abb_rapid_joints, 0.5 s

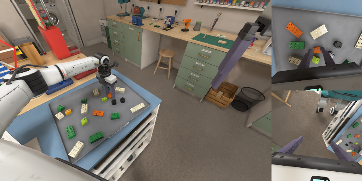R joints 109 36 -73 97 -69 115 -111, 410 -163 1188, 0 0 -100, 0 100 0, 128. L joints 69 44 -77 63 -103 81 4, 560 362 829, 0 0 -100, -25 -97 0, 45. Torso joints 396. Base. Head 20 45. Camera 146 28 1367, 66 24 -71, 34 -94 0
T_ROB_R: MoveAbsJ [109.2,35.7,-72.6,97.4,-68.9,115.2,-111.0], vmax, fine, tool0;
T_ROB_R: g_MoveTo 128.0;
T_ROB_L: MoveAbsJ [68.8,43.5,-77.4,63.3,-102.7,81.2,4.3], vmax, fine, tool0;
T_ROB_L: g_MoveTo 45.4;
Set_torso [395.9];
Set_base [0.0,0.0,0.0];
Set_head [19.9,45.1];

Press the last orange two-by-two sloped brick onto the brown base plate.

T_ROB_L: MoveAbsJ [68.4,43.3,-77.5,62.9,-102.8,80.6,4.1], vmax, fine, tool0;
T_ROB_L: g_MoveTo 5.4;
Set_base [-0.2,0.0,0.0];
Set_head [19.8,45.0];
